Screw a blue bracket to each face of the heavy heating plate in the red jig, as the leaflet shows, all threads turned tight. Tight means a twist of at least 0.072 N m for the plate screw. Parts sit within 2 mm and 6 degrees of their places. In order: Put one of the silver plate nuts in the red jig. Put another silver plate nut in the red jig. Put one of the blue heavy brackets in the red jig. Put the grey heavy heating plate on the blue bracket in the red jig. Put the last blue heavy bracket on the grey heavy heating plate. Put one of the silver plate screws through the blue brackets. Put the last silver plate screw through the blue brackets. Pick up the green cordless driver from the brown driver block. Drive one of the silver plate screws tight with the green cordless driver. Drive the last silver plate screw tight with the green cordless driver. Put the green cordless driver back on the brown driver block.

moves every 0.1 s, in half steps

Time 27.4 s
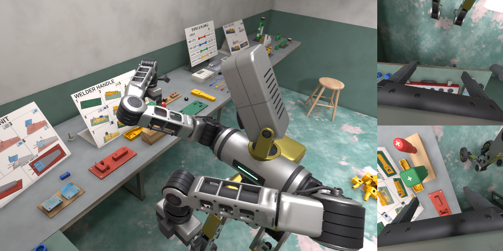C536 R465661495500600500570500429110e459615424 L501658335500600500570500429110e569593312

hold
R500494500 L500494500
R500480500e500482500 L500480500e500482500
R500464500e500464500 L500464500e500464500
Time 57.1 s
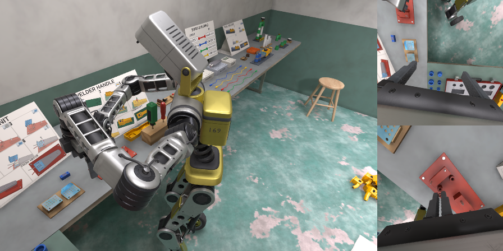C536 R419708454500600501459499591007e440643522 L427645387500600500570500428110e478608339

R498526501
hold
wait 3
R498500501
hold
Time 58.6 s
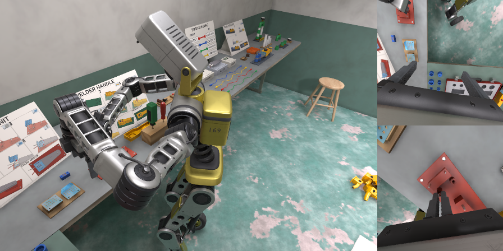C536 R419712454500600500459500591007e440645522 L427645387500600500570500428110e478608339

hold
R500504500
R500508500
R500510500
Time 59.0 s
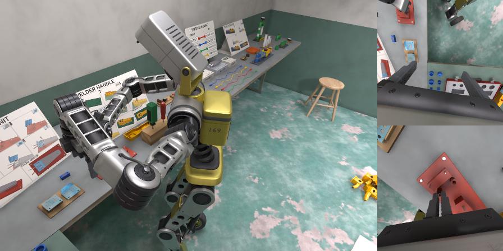C536 R419713454500600500459500591007e441646522 L427645387500600500570500428110e478608339

R500508500
hold
hold
hold
R501502502500502500506
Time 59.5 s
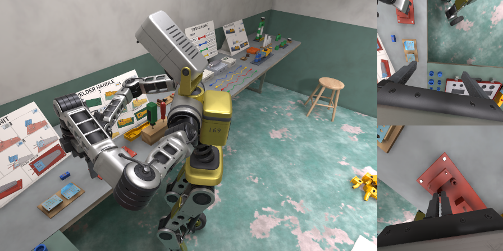C536 R419713454500600500459500591007e441646522 L427645387500600500570500428110e478608339

hold
R500502500
hold
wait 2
R501476502
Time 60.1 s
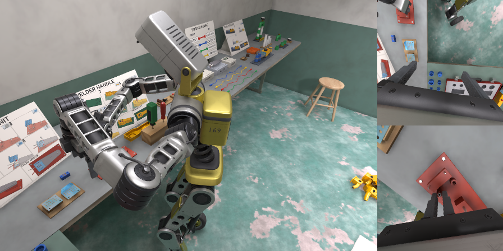C536 R419713454500600500459500591013e441646522 L427645387500600500570500428110e478608339

R503448507500502500500
R511432534500510500500
R521434567499520498513
R527444588499526498500
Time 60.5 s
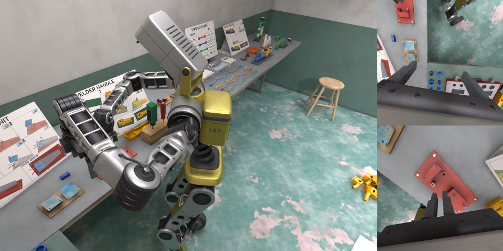C536 R421701462500600500466500594018e441640531 L427645387500600500570500428110e478608339

R531454597500528500500
R531456599502530499500
R532458601501530497500
R530458602500530500500
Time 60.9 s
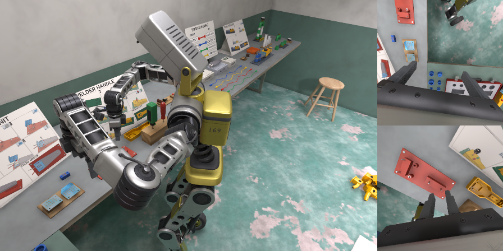C536 R428691483500600500487500599026e448635552 L427645387500600500570500428110e478608339

R532458601500530500500
R532458601501530497500
R532460601501530497500e574474581
R530462602502532499500
